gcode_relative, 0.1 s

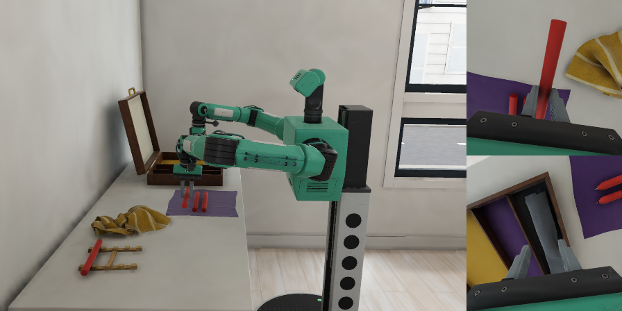R 544 -385 177, 1 0 -100, 17 99 1, 48. L 561 87 108, 6 0 -100, 100 2 6, 20. Base. Camera 405 1667 686, -2 -97 -25, -100 1 2

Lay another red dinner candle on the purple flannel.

T2 G91 G1 X-5.8 Y-16.8 Z-1.0 A0.2 B0.7 C-0.1 S18.4
